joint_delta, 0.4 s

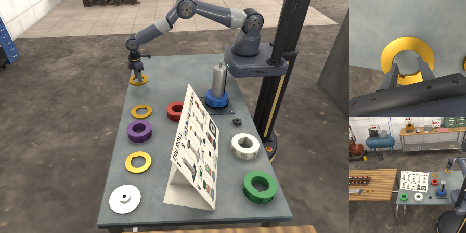R joints -4 80 35 0 66 155, 705 46 76, -1 1 -100, -49 87 1, 45. Torso joints 575. Base. Camera 495 1277 815, 0 -76 -65, -100 3 -4

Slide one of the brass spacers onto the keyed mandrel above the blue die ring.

R494454556501489464521 B500500500
